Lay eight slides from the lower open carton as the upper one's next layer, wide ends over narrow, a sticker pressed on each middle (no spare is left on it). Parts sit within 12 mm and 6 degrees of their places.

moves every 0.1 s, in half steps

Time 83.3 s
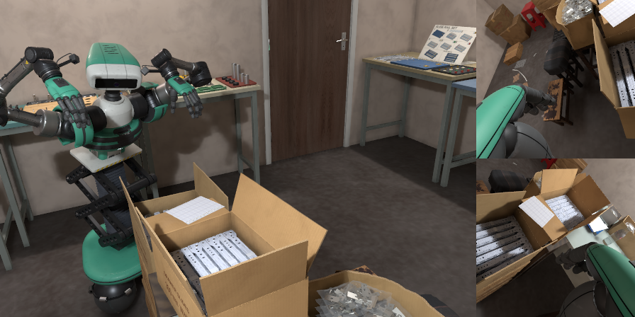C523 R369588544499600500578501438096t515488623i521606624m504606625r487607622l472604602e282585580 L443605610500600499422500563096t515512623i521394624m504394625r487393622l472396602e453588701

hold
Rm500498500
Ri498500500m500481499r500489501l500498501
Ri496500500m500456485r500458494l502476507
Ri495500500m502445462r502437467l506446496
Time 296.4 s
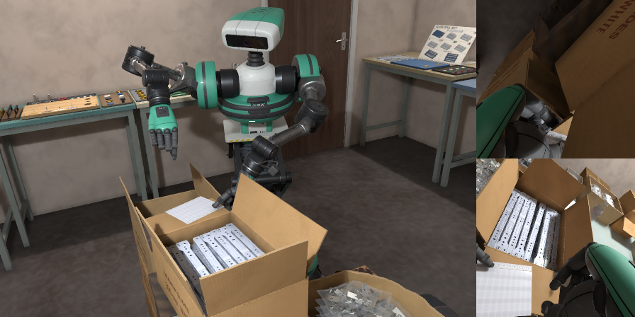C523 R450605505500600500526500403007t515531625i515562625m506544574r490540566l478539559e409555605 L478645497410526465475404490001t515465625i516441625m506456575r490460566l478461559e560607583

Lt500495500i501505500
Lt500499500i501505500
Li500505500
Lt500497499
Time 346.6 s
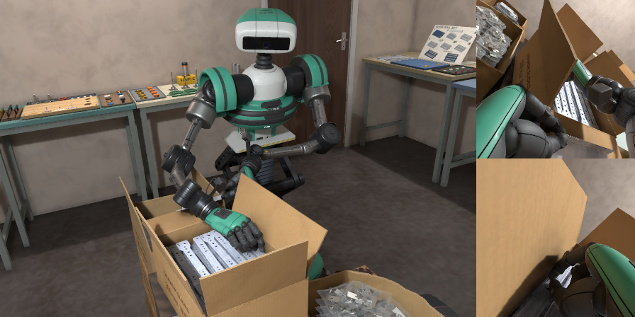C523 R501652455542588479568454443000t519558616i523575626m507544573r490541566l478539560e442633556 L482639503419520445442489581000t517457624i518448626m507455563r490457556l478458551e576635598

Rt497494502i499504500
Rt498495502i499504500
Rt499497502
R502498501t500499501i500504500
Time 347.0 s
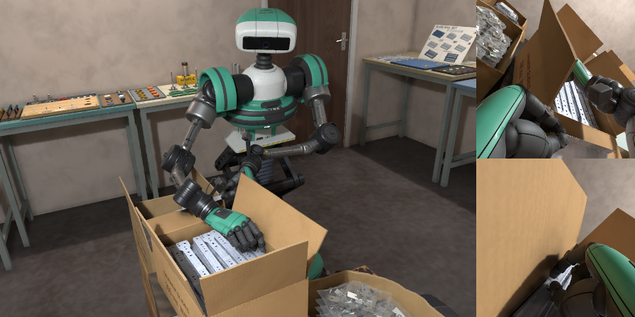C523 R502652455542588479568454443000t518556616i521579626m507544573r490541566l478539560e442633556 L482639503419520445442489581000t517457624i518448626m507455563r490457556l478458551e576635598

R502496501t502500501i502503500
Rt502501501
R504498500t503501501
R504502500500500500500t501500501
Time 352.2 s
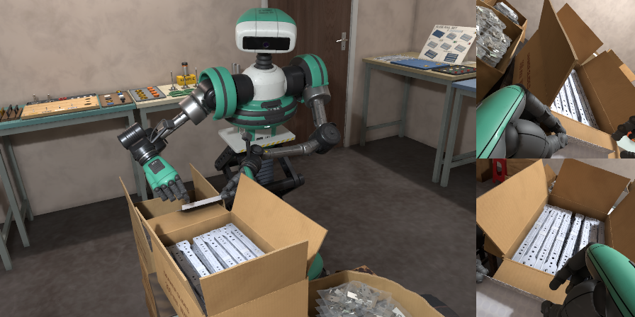C523 R457633490537592515546496411006t515531624i515562626m506543574r490540566l479539560e414624578 L482639503419521445442489581000t517457624i518448626m507455563r490457556l478458551e576635598

R510542506
R509526506
R504510501500502500500
hold
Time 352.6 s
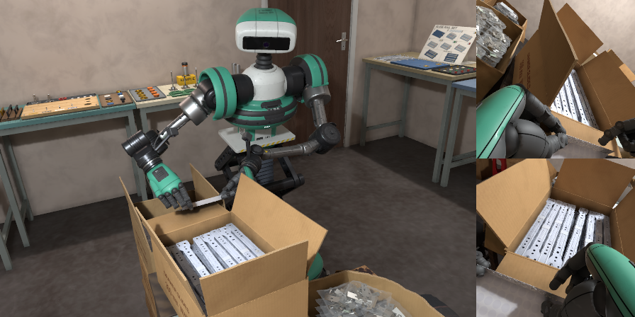C523 R458637491537592515545496411006t515531624i515563626m506543574r490540566l479539560e415627580 L482639503419521445442489581000t517457624i518448626m507455563r490457556l478458551e576635598

hold
Rt500501500i500499500
Rt500505500i501494500
hold
Rt500505500i501494500
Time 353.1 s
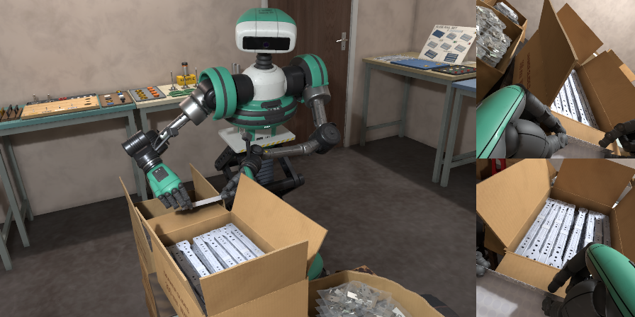C523 R458637491537592515545497411000t515536625i516557626m506543574r490540566l479539560e415627580 L482639503419521445442489581000t517457624i518448626m507455563r490457556l478458551e576635598

Rt499505500i500494500
Rt499505500i500494500
Rt500505500
Rt501503499i501495499
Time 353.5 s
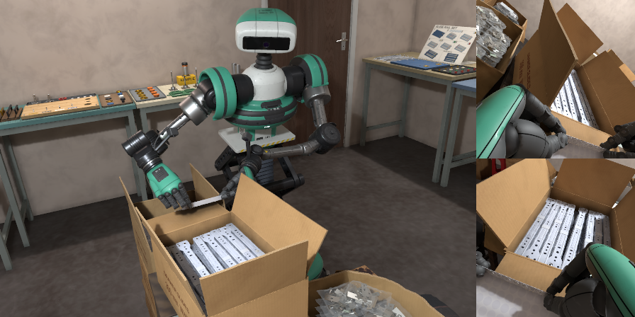C523 R458637491537592515545497411000t515540625i516552626m506543574r490540566l479539560e415627580 L482639503419521445442489581000t517457624i518448626m507455563r490457556l478458551e576635598

Rt501507497i501492497m500500498r500500498l500500498
Rt501508497i501492497m500500497r500500497l501500497
Rm500500497
Rm500500497r500500497l501501497
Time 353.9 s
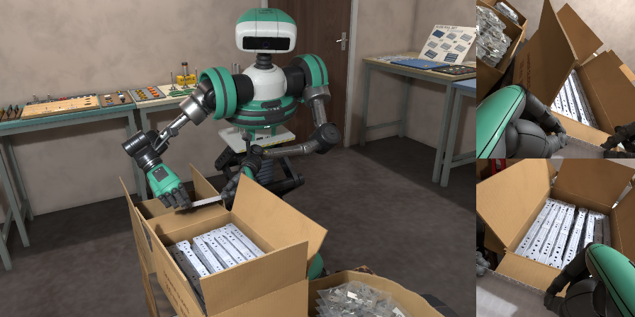C523 R458637491537592515545497411000t515540624i517551625m506543571r490540563l479539557e415627580 L482639503419521445442489581000t517457624i518448626m507455563r490457556l478458551e576635598

R498498499m500500497r500500497
R496498499m500500497l500500498
R494496498m500500497r500500497l500500498
R493496497
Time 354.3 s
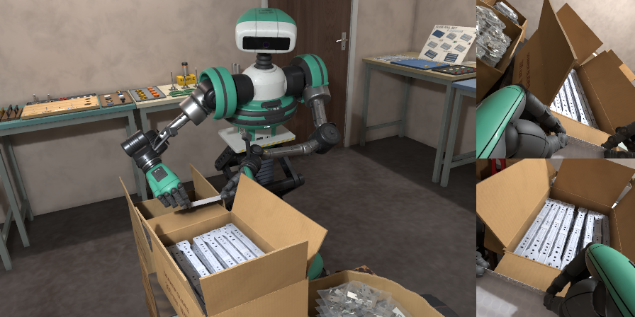C523 R458637491537592515545497411000t516540624i517551625m506543567r490540560l479540554e415627580 L482639503419520445442489581000t517457624i518448626m507455563r490457556l478458551e575635598

R489494496m500500497r500501498l500501498
R487492495
R487492495
R486492492t499508498m500501499r500501499l500501499
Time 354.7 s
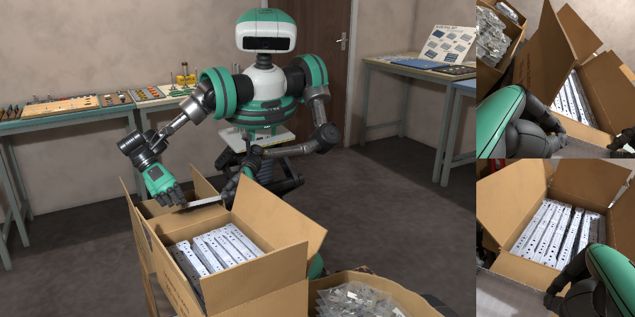C523 R455636489537592515545497411000t516540624i517551625m506543565r490541558l478541553e415626579 L482639503419520445442489581000t517457624i518448626m507455563r490457556l478458551e575635598

R484490491
R484490491
R485494494
R493496497
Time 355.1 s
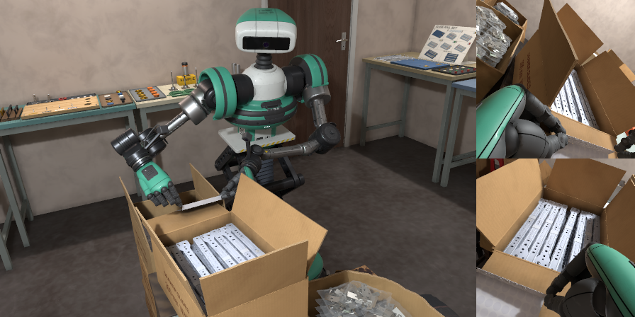C523 R452634488537592515545497411000t514541625i517551625m506544564r490542558l478542552e414624578 L482639503419521445442489581000t517457624i518448626m507455563r490457556l478458551e576635598

hold
hold
R505498498500498500500
R528496479499492508500
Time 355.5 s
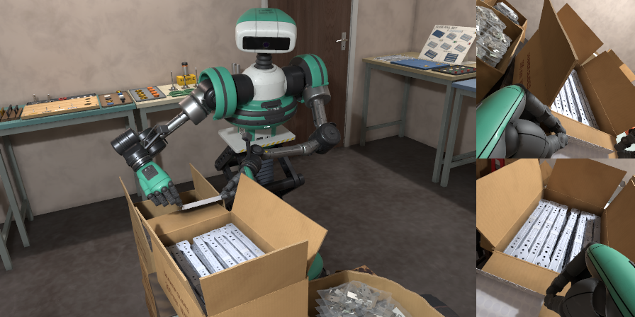C523 R453634487537592516546497411000t514541625i517551625m506544564r490542558l478542552e414624578 L482639503419521445442489581000t517457624i518448626m507455563r490457556l478458551e576635598

R553492459500486517500
R564490453498484521500
R561492456496486520500
R554494457495486517500e533472440
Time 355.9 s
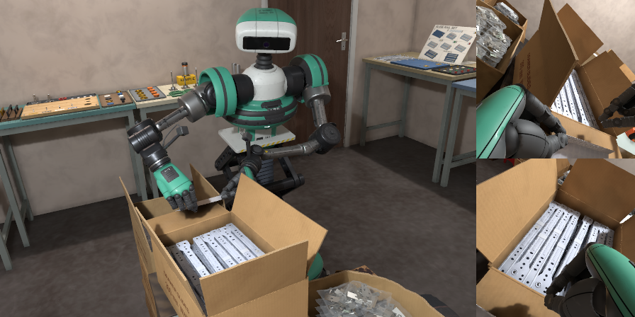C523 R465633478520596519556504417000t514541625i517552625m506544564r490542558l478542552e415611566 L483639503419520445442489581000t517457624i518448626m507455563r490457556l478458551e576635598

R559496450494486519500e564510431
R575500442496484522500e600530417
R587504438494482526500e611516417
R593512436494480526500t501508497
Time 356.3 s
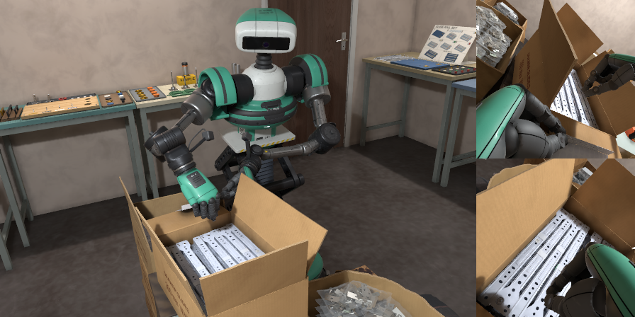C523 R479634465503598517564512424000t514541625i517552625m506544564r490542558l478542552e433613550 L482639503419521445442489581000t517457624i518448626m507455563r490457556l478458551e575635598

R587520440492482525500
R574524450492486520500
R554520463491490516500
R526512483
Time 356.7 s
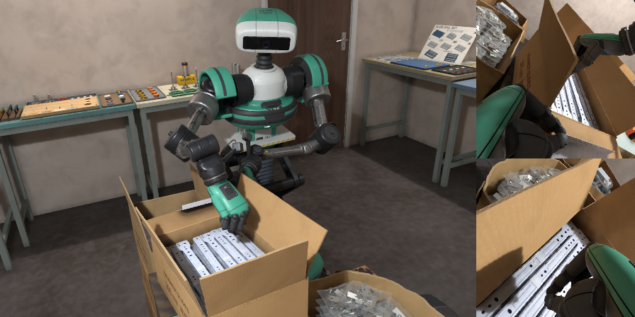C523 R492638455488598513569518430000t514541624i517552626m506544564r490542558l478542552e451610539 L483639503419520445442489581000t517457624i518448626m507455563r490457556l478458551e575635598

hold
Lt505481491i501517492
R500500500500500500500
hold
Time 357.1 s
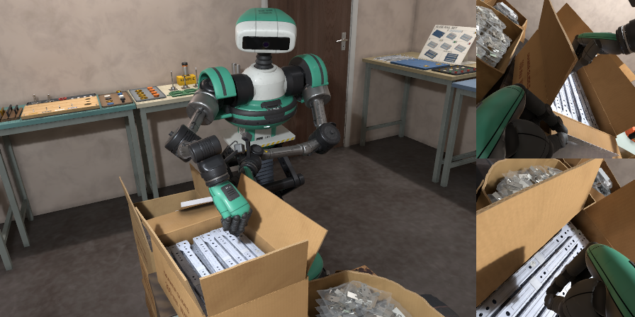C523 R492638455488598512569517430000t514541624i517552626m506544564r490542558l478542552e452610539 L482639503419521445442489581000t518456624i522448626m507455563r490457556l478458551e575635598

Lt504482492i499519491
hold
hold
Lt506482492i502517493
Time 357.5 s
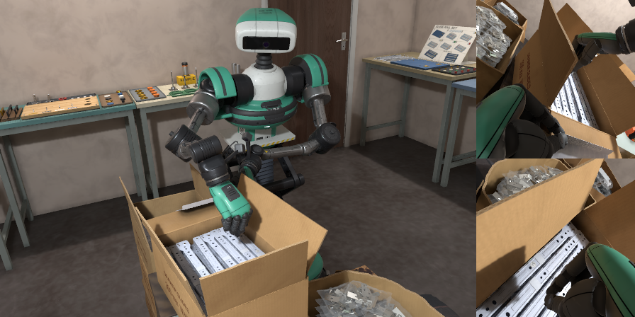C523 R492638455488598512569517430000t514541624i517552626m506544564r490542558l478542552e452610539 L482639503419521445442489581000t517457624i517448625m507455563r490457556l478458551e576635598

hold
hold
Lt503482492i497520490
hold
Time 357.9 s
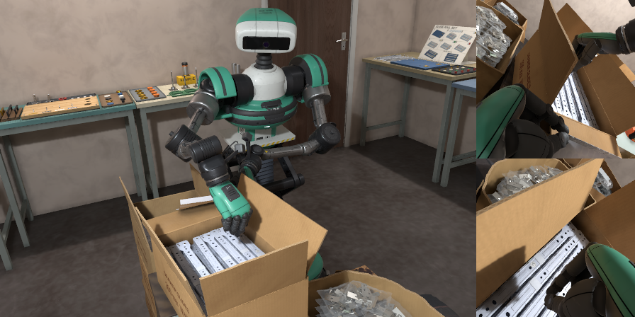C523 R492638455488598512569517430000t514541624i517552626m506544564r490542558l478542552e452610539 L482639503419521445442489581000t518457624i521448626m507455563r490457556l478458551e576635598

hold
Lt505482492i500518492
Rt502507498
hold
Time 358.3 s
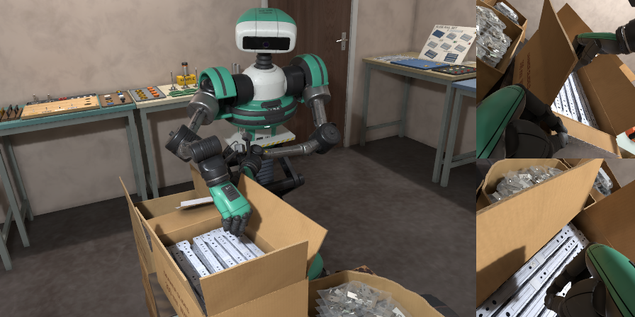C523 R492638455488598512569517430000t515541624i517552626m506544564r490542558l478542552e452610539 L482639503419521445442489581000t518457624i521448626m507455563r490457556l478458551e576635598

Li500519491
hold
hold
Lt506481492i503516493
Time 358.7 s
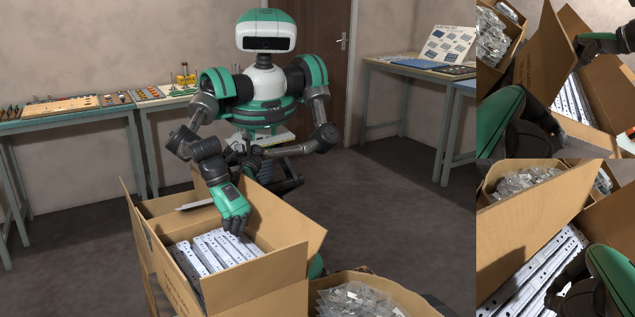C523 R492638455488598512569517430000t515541624i517551625m506544564r490542558l478542552e452610539 L482639503419521445442489581000t517457624i516448625m507455563r490457556l478458551e576635598

hold
R500500500t501506498i501495498
R502508501501500503500t500502499i500498499
R502518501503500503500t500499500i500501500
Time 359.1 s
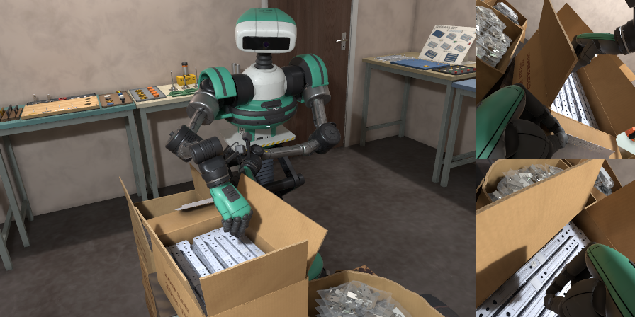C523 R492639455487598513569519430000t515540624i517552625m506544564r490542558l478542552e452610539 L482639503419521445442489581000t517456624i517447626m507455563r490457556l478458551e576635598

R504522501505500504500t500498500i500501500 Lt505483493i503518493
R504522500505500504500t500498500i500502500
R504522500505500504500t500498500i499502500
R504520501505500504500t500495500i499506500m500500501r500500501l500499501 Li502519492
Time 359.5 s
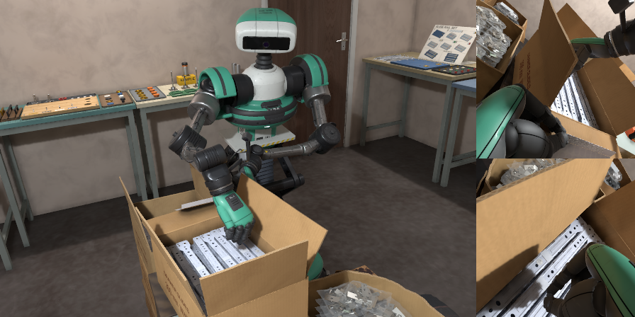C523 R493644455484597517569523431000t515538624i516554625m506544565r490542558l478541552e455610538 L482639503419521445442489581000t518457624i518447626m507455563r490457556l478458551e576635598

R502512501t500490500i498511500m500501503r500499504l501498503
Rt500489500i499512500m500500504l500499503
Rm500500504r500500504l501498503
Rm500497505r499501503l500499504 Lt504482492i504518492
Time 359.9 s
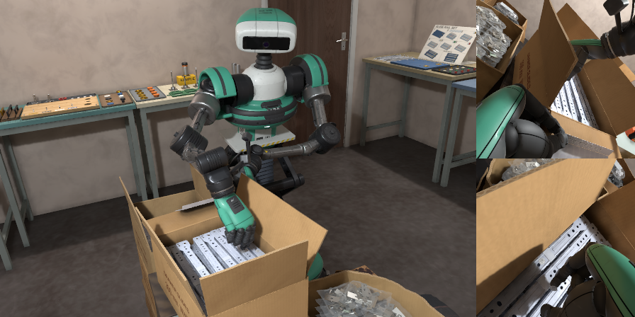C523 R493645455483597517568524431013t515527624i515566625m507544569r490541562l479539556e456610538 L482639503419521445442489581000t518457624i516447626m507455563r490457556l478458551e576635598

Rm500498504r500500502l500499504
Rm500499504r500500502
Ri501502500l500501501
hold
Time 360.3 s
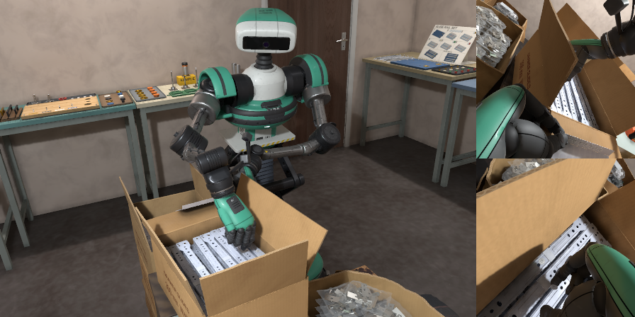C523 R493645455483597517568524431014t515526624i516568625m507543574r490541565l478539559e456610538 L482639503419521445442489581000t517457624i516447626m507455563r490457556l478458551e576635598

Ri501502500
Ri501502500 Lt503482493
hold
Ri501502500
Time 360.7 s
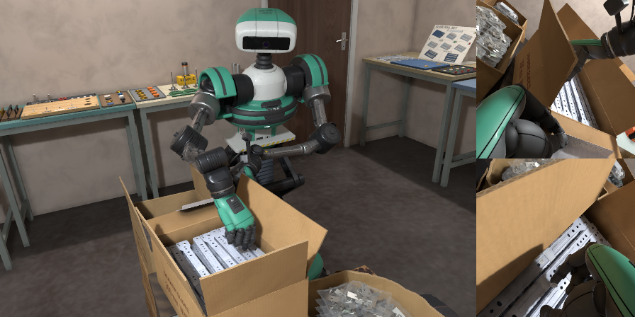C523 R493645455483597517568524431015t515526624i517570625m507543574r490541565l478540559e456610538 L482639503419521445442489581000t517457624i516447626m507455563r490457556l478458551e576635598

Ri501502500
hold
Ri501502500
Ri501502500
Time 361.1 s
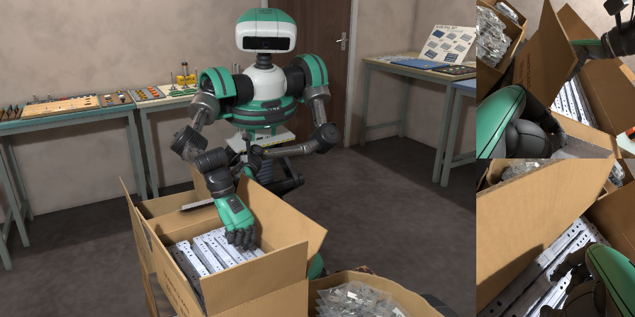C523 R493645455483597517568524431017t515526624i518572625m507543574r490541565l478540559e456610538 L482639503419521445442489581000t517457624i516447626m507455563r490457556l478458551e576635598

Ri501502500
Ri501502500
Ri501502500
Ri501502500 Lt502482492
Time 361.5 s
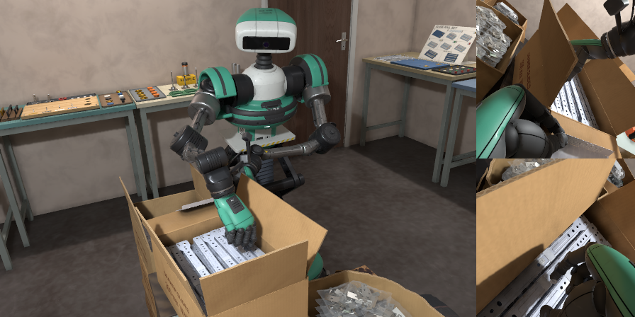C523 R493645455483597517568524431018t515526624i519575625m507543574r490541565l478540559e456610538 L482639503419521445442489581000t517457624i516447626m507455563r490457556l478458551e576635598

Ri501502500
Ri501502500
Rt500504500i501503500
Rt501507499
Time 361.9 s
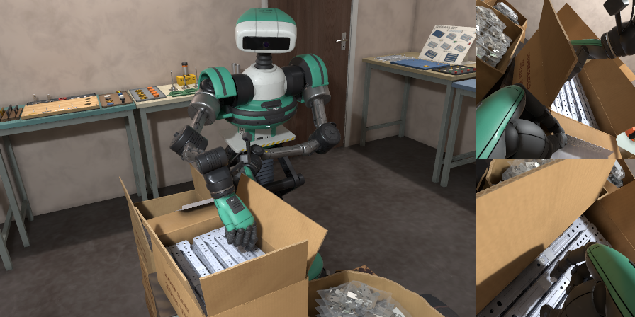C523 R493645455483597517568524431018t515528624i521578626m507543574r490541565l478540559e456610538 L482639503419521445442489581000t516456624i516447626m507455563r490457556l478458551e576635598

Rt501509498i500503500
Rt501508498i500502500
Rt501508498
Rt501508497
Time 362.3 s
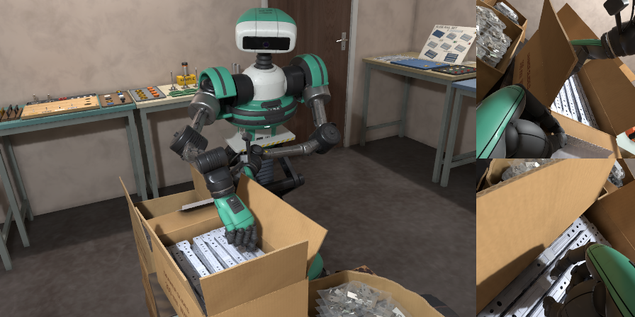C523 R493645455483597517568524431009t516538622i521580625m507543574r490541565l478540559e456610538 L482639503419521445442489581000t516456624i516447626m507455563r490457556l478458551e576635598

Rt501508497
Rt501508497
Rt501508497
Rt502508496
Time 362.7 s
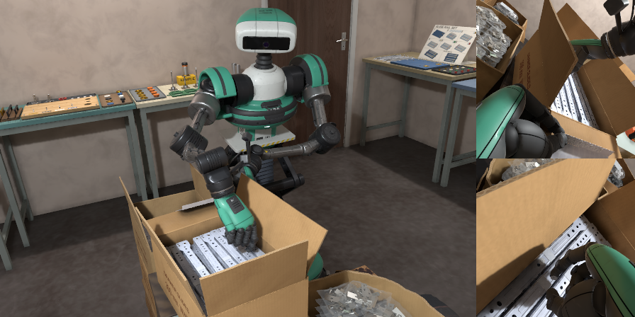C523 R493645455483597517568524431000t518548618i521580625m507543574r490541565l478540559e456610538 L482639503419521445442489581000t516456624i516447626m507455563r490457556l478458551e576635598

Rt502507496
Rt502507496
Rt501506496
Rt501505497i500497500
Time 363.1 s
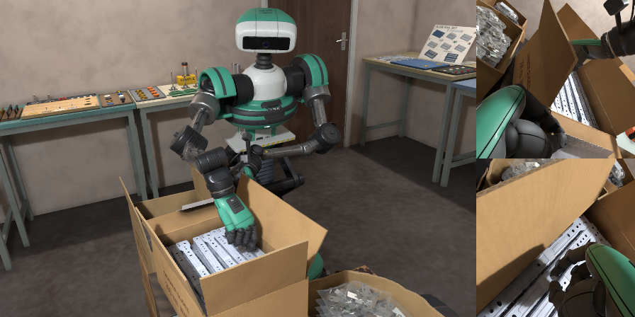C523 R493645455483597517568524431000t520556613i521580625m507543574r490541565l478540559e456610538 L482639503419521445442489581000t516456624i516447626m507455563r490457556l478458551e576635598

Rt501504498i501498500 Lt502483493i504519492
hold
Rt500503499i501498500
Rt500503499i501498500
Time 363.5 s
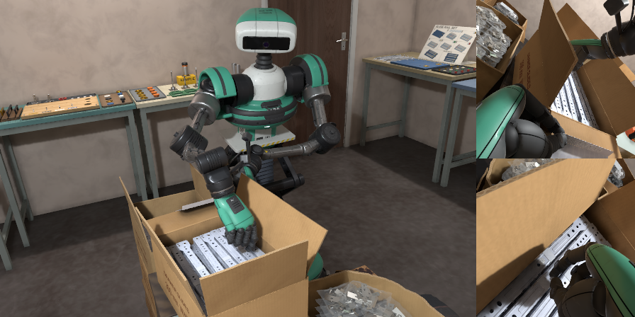C523 R493645455483597517568524431000t520559612i522577626m507543574r490541565l478540559e456610538 L482639503419521445442489581000t516456624i516447626m507455563r490457556l478458551e576635598

Rt501503499
Rt501503499i501498500
Rt501503499
Rt500503499
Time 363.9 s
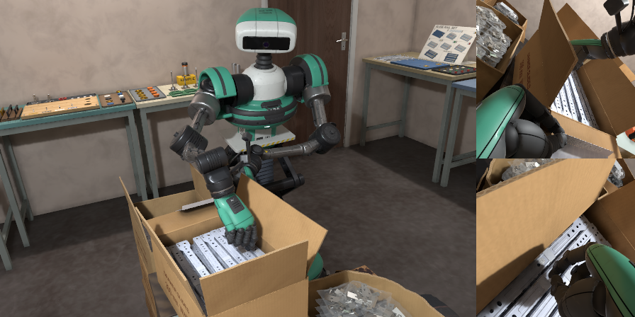C523 R493645455483597517568524431000t521562611i523575626m507543574r490541565l478540559e456610538 L482639503419521445442489581000t516456624i516447626m507455563r490457556l478458551e576635598

Ri500498500
Rt501503499
hold
Rt501503498i500498500
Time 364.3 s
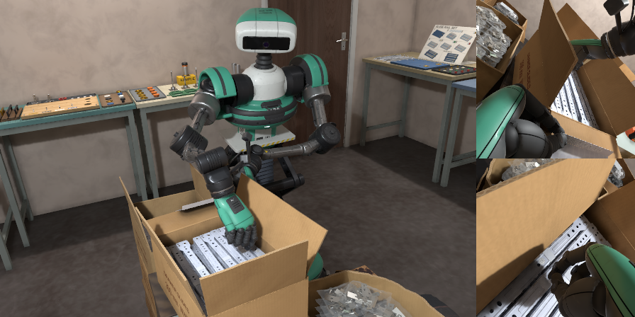C523 R493645455483597517568524431000t522565610i523573626m507543574r490541565l478540559e456610538 L482639503419521445442489581000t516456624i516447626m507455563r490457556l478458551e576635598

Rt499498501 Lt501483493
Rt499497502
Rt499498502i499498500
Rt499499501
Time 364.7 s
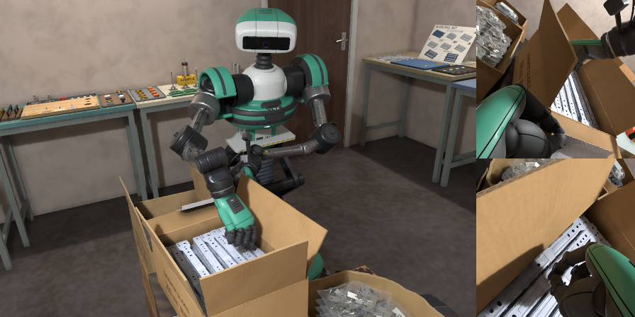C523 R493645455483597517568524431000t521563612i522571626m507543574r490541565l478540559e456610538 L482639503419521445442489581000t515456624i516447626m507455563r490457556l478458551e575635598

Rt499498501
Rt499498502i500498500
hold
hold
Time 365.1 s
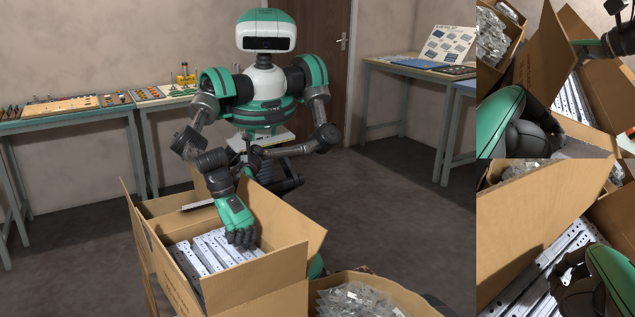C523 R493645455483597517568524431000t521561614i522570626m507543574r490541565l478540559e456610538 L482639503419521445442489581000t515456624i516447626m507455563r490457556l478458551e575635598

Rt500499501i500498500
hold
Rt500499501
Ri500498500
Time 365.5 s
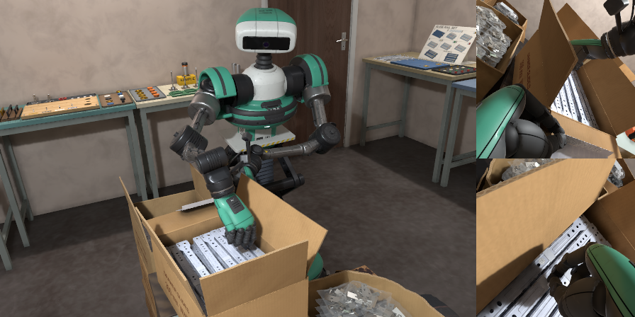C523 R493645455483597517568524431000t521560615i522568626m507543574r490541565l478540559e456610538 L482639503419521445442489581000t515456624i516447626m507455563r490457556l478458551e575635598

Rt499499501
Rt499499501
Rt499499501i499498500
Rt499498501
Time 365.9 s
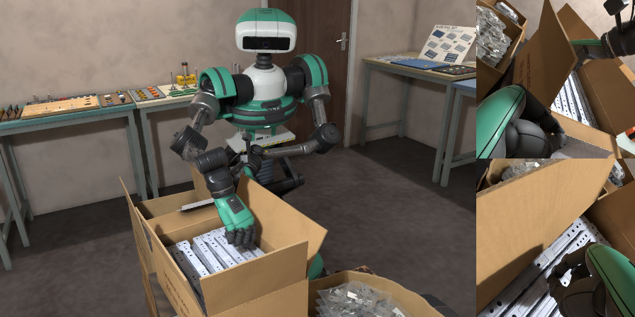C523 R493645455483597517568524431000t520559615i522567626m507543574r490541565l478540559e456610538 L482639503419521445442489581000t515456624i516447626m507455563r490457556l478458551e575635598

Rt498498501
hold
hold
hold
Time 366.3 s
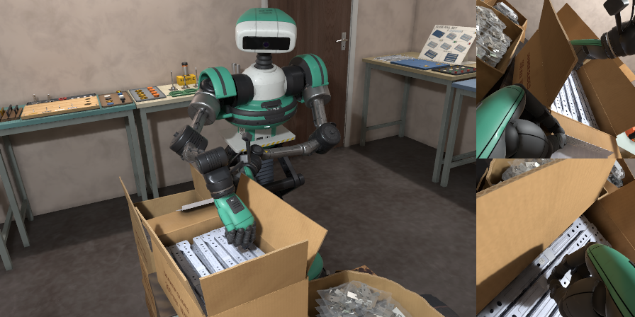C523 R493645455483597517568524431000t519558616i521566626m507543574r490541565l478540559e456610538 L482639503419521445442489581000t515456624i516447626m507455563r490457556l478458551e575635598

hold
hold
hold
Rt501505498
Rt501504498
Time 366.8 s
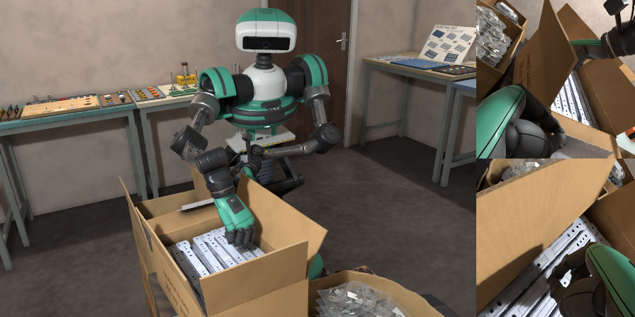C523 R493645455483597517568524431000t519560615i521567626m507543574r490541565l478540559e456610538 L482639503419521445442489581000t515456624i516447626m507455563r490457556l478458551e575635598

hold
Rt501504499
Rt501503499
hold
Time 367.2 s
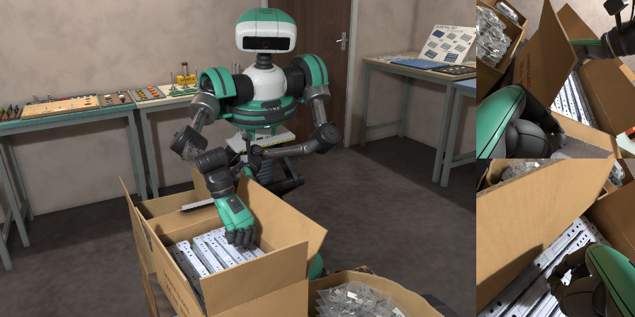C523 R493645455483597517568524431000t520561615i521568626m507543574r490541565l478540559e456610538 L482639503419521445442489581000t515456624i516447626m507455563r490457556l478458551e575635598

hold
Rt500500499
hold
hold
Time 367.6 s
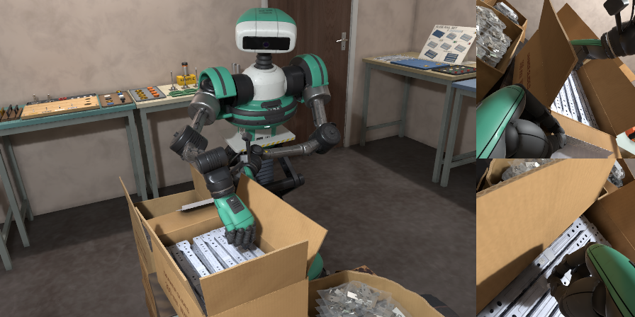C523 R493645455483597517568524431000t520561615i521567626m507543574r490541565l478540559e456610538 L482639503419521445442489581000t515456624i516447626m507455563r490457556l478458551e575635598

hold
hold
R501502498
R501506496
R504508495498500499500
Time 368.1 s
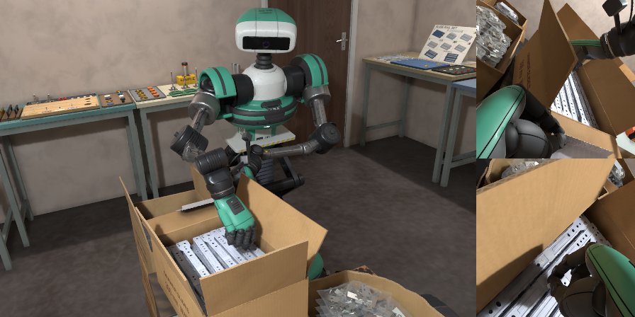C523 R493646455483597517568524431000t520560615i521567626m507543574r490541565l478540559e456610538 L482639503419521445442489581000t515456624i516447626m507455563r490457556l478458551e575635598

R507508494495500496500
R507508494490500492500
R504508495484500485500
R501510498477500478500
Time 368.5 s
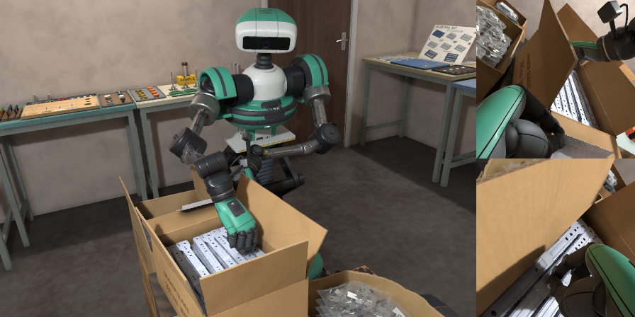C523 R495648453489599511570515430000t519560615i521567626m507543574r490541565l478540559e454613540 L482639503419520445442489581000t515456624i516447626m507455563r490457556l478458551e576635598

R498512499471500471500
R497512501467500465500t501502499
R497514501466500462500t501503499
R500514500467502465500 Lt501484493i504520491
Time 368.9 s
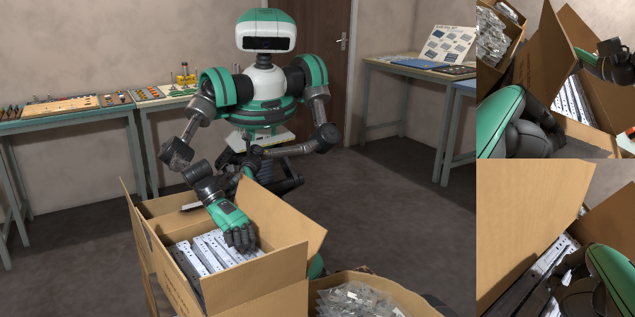C523 R496650452513598487570482431000t520561615i521567626m507543574r490541565l478540559e442624550 L482639503419521445442489581000t515456624i516447626m507455563r490457556l478458551e576635598

R500514500469502470500t500502500i500499500
R500512500476500475500t500501500
R500510500481500482500
R500506500489500489500t500499500
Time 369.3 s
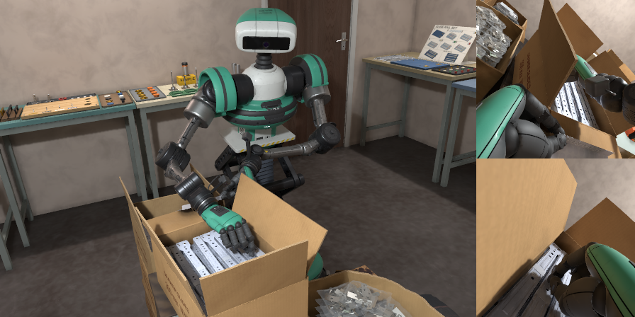C523 R496651452530590470564457436000t520561615i521569627m507543574r490541565l478540559e438632558 L482639503419521445442489581000t515457624i516448626m507455563r490457556l478458551e576635598

hold
Rt500500499i500498500
Rt500501499
R500502500500500500500
